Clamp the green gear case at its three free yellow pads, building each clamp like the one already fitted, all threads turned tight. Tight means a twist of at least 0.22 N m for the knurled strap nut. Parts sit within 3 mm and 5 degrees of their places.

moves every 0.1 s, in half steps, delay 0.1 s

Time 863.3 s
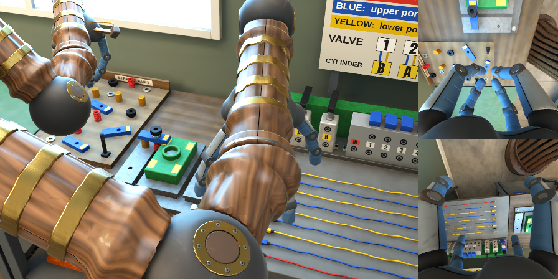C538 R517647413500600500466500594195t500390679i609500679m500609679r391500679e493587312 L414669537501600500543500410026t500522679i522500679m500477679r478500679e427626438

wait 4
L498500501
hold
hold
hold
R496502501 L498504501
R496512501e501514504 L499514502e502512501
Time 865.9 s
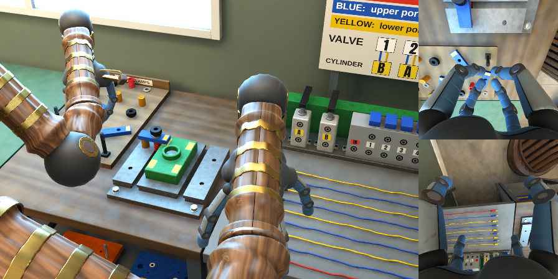C538 R517682413500600500466500594195t500390679i609500679m500609679r391500679e493620312 L414703538500600500543500410026t500522679i522500679m500477679r478500679e427659438

R496510501 L498512499e503520503
Le501504502
hold
hold
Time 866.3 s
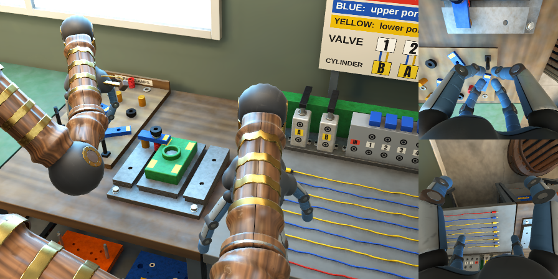C538 R517685413500600500466500594195t500390679i609500679m500609679r391500679e493624312 L414707537500600500543500410026t500522679i522500679m500477679r478500679e427664438

hold
L506506500e512490497
L512514499e521480492
L510524499e527472491
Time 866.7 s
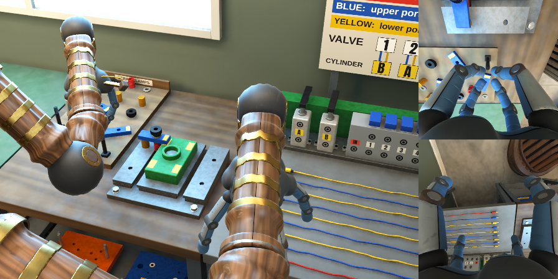C538 R517685413500600500466500594195t500390679i609500679m500609679r391500679e493624312 L414707537500600500543500410026t500522679i522500679m500477679r478500679e428663438

L504534501e531466492
L498538501e531466494
L498534499500502500500e517482495
L498524501
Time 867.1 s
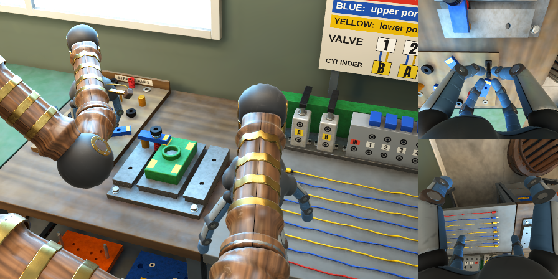C538 R517685413500600500466500594195t500390679i609500679m500609679r391500679e493624312 L416714537500600500543500410026t500522679i522500679m500477679r478500679e434657436

L496514501
L496506501
hold
L498500501
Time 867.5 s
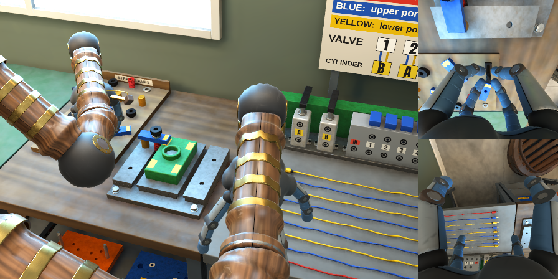C538 R517685413500600500466500594195t500390679i609500679m500609679r391500679e493624312 L416718537500600500542500409026t500522679i522500679m500477679r478500679e434656436

hold
Lt500497500i497500500m500503500r503500500
Lt500495500i495500500m500505500r505500500
Lt500495500i495500500m500506500r505500500
Lt500495500i494500500m500506500r506500500
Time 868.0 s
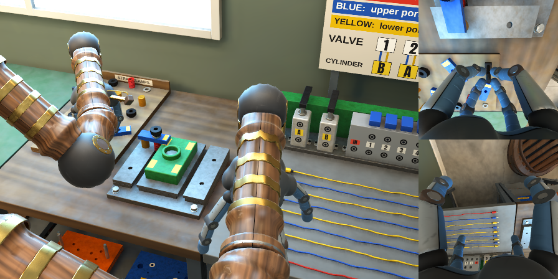C538 R517685413500600500466500594195t500390679i609500679m500609679r391500679e493624312 L416718537500600500542500409019t500519679i519500679m500480679r481500679e434656435

Lt500495500i494500500m500506500r506500500
Lt500495500i494500500m500506500r506500500
Lt500494499i494500499m500506499r506500499
Lt500495497i492500496m500508496r508500496
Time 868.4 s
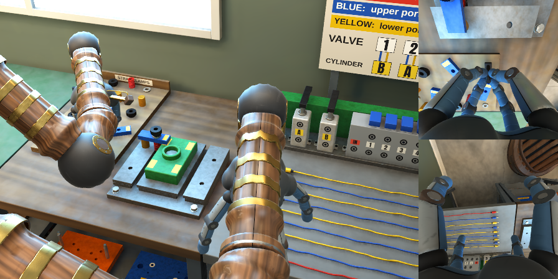C538 R517685413500600500466500594195t500390679i609500679m500609679r391500679e493624312 L416718537500600500542500409009t500514680i514500680m500486680r486500680e434656435

Lt500486491i479500486m500521486r521500486
Lt500478485i468500476m500533476r532500476
Lt500476483i465500473m500535473r535500473
hold
hold
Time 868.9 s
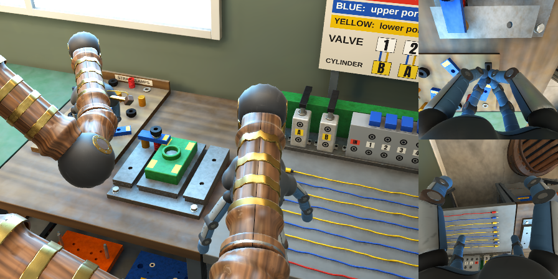C538 R517685413500600500466500594195t500390679i609500679m500609679r391500679e493624312 L416718537500600500542500409005t500512678i512500679m500488679r488500679e434656435

hold
L498496501
L498484501
L501468498e513486501
L513442486500504500500e546446494
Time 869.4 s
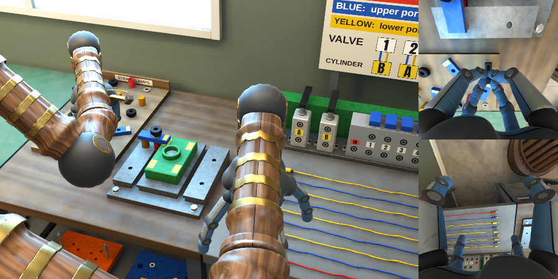C538 R517685413500600500466500594195t500390679i609500679m500609679r391500679e493624312 L416716537500600500542500409005t500512678i512500679m500488679r488500679e434656435

L526426472500510500500e569408480
L546434455500528500500e540428454
L562454438499546502500e499462428
L572478427499558502500e488464414
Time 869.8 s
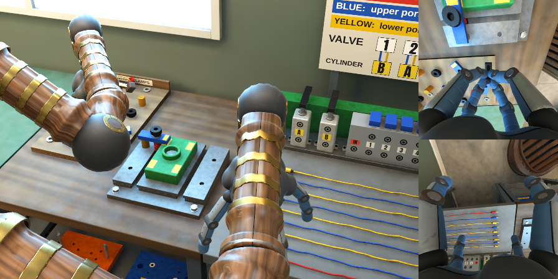C538 R517685413500600500466500594195t500390679i609500679m500609679r391500679e493624312 L422703531501600500532500405005t500512678i512500679m500488679r488500679e444643430

R496498501 L575494424500566500500e477468415
L575500424500570500500
L576502426498572501500
L576502426498574501500
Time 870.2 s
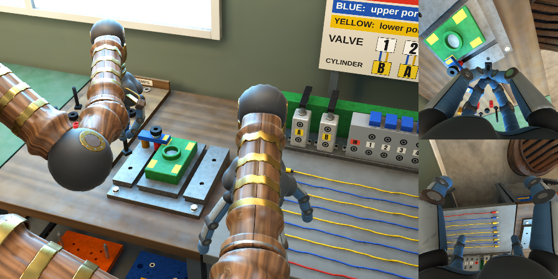C538 R517685413500600500466500594195t500390679i609500679m500609679r391500679e493624312 L439701515499600501485501401005t500512678i512500679m500488679r488500679e437638411

L574500427498574499500
L573500425498572499500
L576504426498568499500
L572518429499560498500e465512476
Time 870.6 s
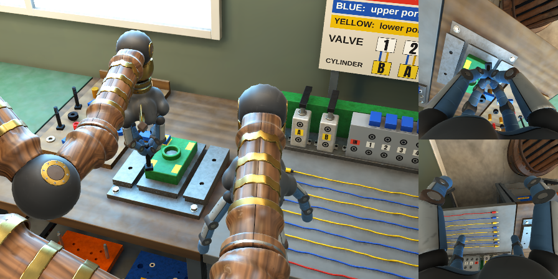C538 R517685413500600500466500594195t500390679i609500679m500609679r391500679e493624313 L456701499499600500434500425005t500512678i512500679m500488679r488500679e425642400

L565532435499552498500e471512483
L547548452498534499500e478516494
L526558474498516499500e484516502
L510548489
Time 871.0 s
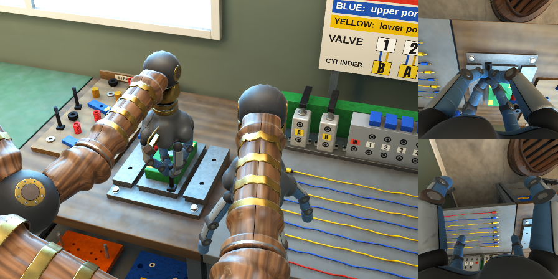C538 R517685413500600500466500594195t500390679i609500679m500609679r391500679e493624313 L471708485499600501411499455005t500512678i512500679m500488679r488500679e418646395

L501530498
L498514501
hold
hold
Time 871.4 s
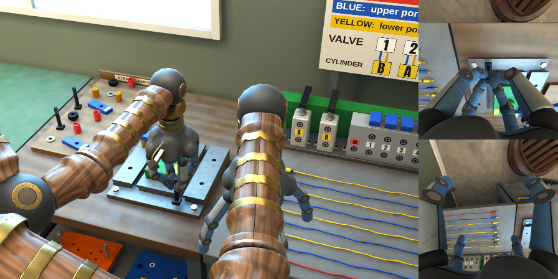C538 R517685413500600500466500594195t500390679i609500679m500609679r391500679e493624313 L472716483499600500410499457005t500512678i512500679m500488679r488500679e416648396

hold
hold
hold
L497496503
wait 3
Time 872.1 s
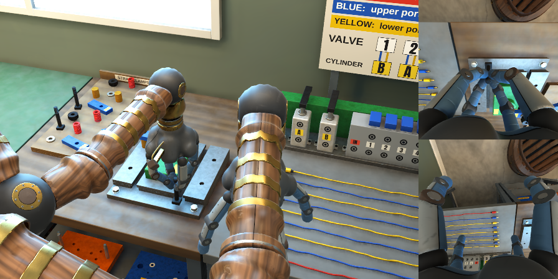C538 R517685413500600500466500594195t500390679i609500679m500609679r391500679e493624313 L472715483499600500410499457005t500512678i512500679m500488679r488500679e416648396

L496506501501502498500
L496514501501504496500
L496516501
L496512499
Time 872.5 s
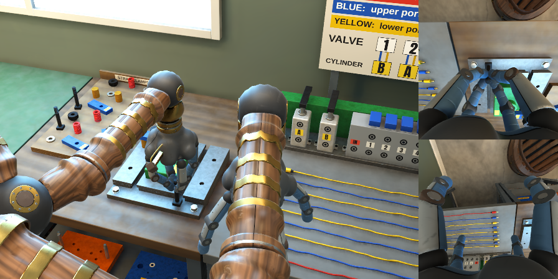C538 R517685413500600500466500594195t500390679i609500679m500609679r391500679e493624313 L472718483501600500409501458005t500512678i512500679m500488679r488500679e414649396

L496506499502500499500
hold
hold
Lt500478485
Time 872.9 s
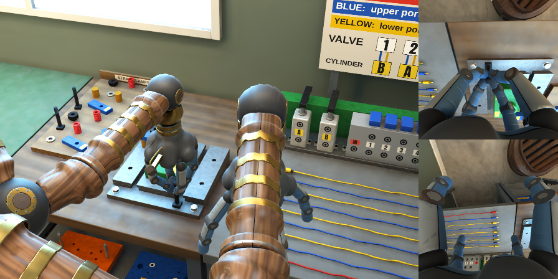C538 R517685413500600500466500594195t500390679i609500679m500609679r391500679e493624313 L472719483501600501409502458005t500512678i512500679m500488679r488500679e413650395

L499500502
L499502504500502500500
L500502508
L502502514501502498500
L505502519505502497500
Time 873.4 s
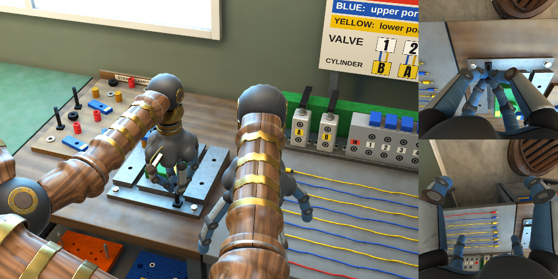C538 R517685413500600500466500594195t500390679i609500679m500609679r391500679e493624313 L473719484501600501409502459005t500512678i512500679m500488679r488500679e413650396

L503502520511500495500
L502502516517500493500
L502502514519500493500
L502502516519500493500
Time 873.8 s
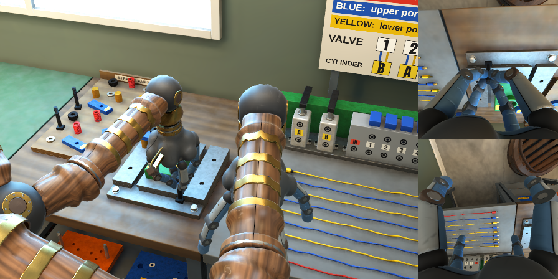C538 R517685413500600500466500594195t500390679i609500679m500609679r391500679e493624313 L474719487505599510409509460005t500512678i512500678m500488679r488500679e411652396

L505502528
L510502539
L516502552
L520502559e541504539
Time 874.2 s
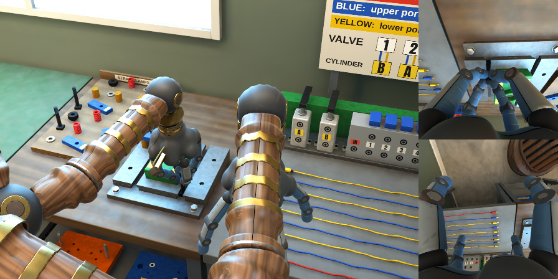C538 R517685413500600500466500594195t500390679i609500679m500609679r391500679e493624313 L476719494507598516409513461005t500512678i512500678m500488679r488500679e409655397

L519502563e544502542
L518502561i467501475m501535473
L518502561
L518502561
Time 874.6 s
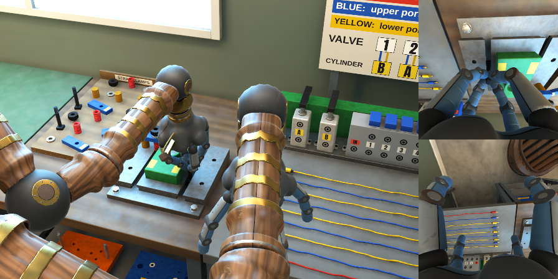C538 R517685413500600500466500594195t500390679i609500679m500609679r391500679e493624313 L481719507507599516409513461005t500512678i512500678m500488679r488500679e418655407

L519502563
L518502561
L517502556
L514502546e526494535
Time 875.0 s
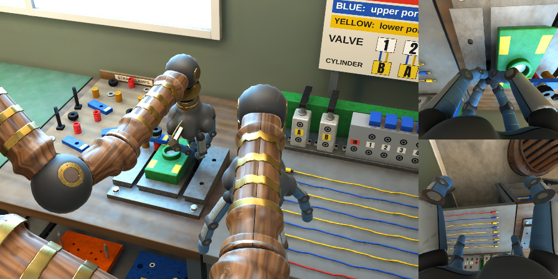C538 R517685413500600500466500594195t500390679i609500679m500609679r391500679e493624313 L485719519507599516409512461005t500512678i512500678m500488679r488500679e426655417

L508502531e518496522
L503502518e507500513
L500502508e502502506
L499502504t500479486i467502475m501535472r535499473
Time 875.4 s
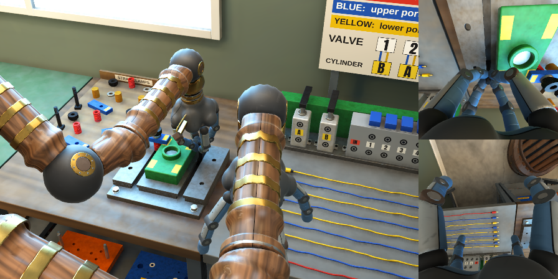C538 R517685413500600500466500594195t500390679i609500679m500609679r391500679e493624312 L487719525507598516409513461005t500512678i512500678m500488679r488500679e431654423

hold
hold
Lt500489494i482501489m500519488r519499488
Lt500499500i499500500m500501500r501500500
L499502502502500499500t500501500i501500500m500499500r499500500
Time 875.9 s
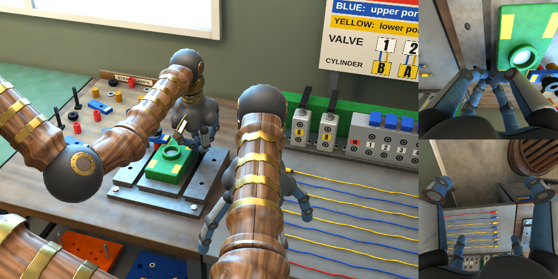C538 R517685413500600500466500594195t500390679i609500679m500609679r391500679e493624312 L487719525507598516409513461005t500512678i512500678m500487679r487500679e431654423

Lt500502499i501500499m500499499r499500499
Lt500502499i502500499m500499499r499500499
Lt500502500i502500500m500498499r499500499
Lt500509500i509500500m501492499r492500499
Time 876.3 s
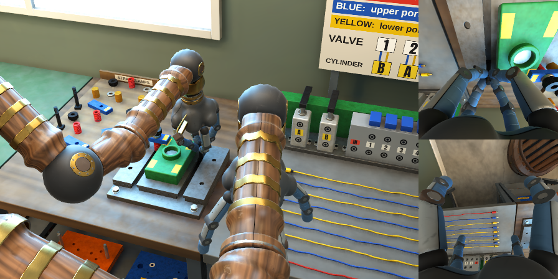C538 R517685413500600500466500594195t500390679i609500679m500609679r391500679e493624312 L487719525507598517409513461011t500514678i514500678m499485679r484500679e430654423

Lt500508501m501493500r491500500
Lt500505501i506500501r494500501
Lr498500501
L496500501t500503501
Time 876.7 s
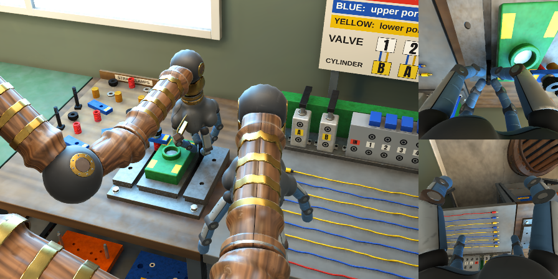C538 R517685413500600500466500594195t500390679i609500679m500609679r391500679e493624312 L488719525507598517409513461023t500521678i522500678m500478679r477500679e430654423

Lt500504501
Lt500504502
Lt500504502
L496492501
L494480502t500505502
L488458509t500504502
L474434519t500499500
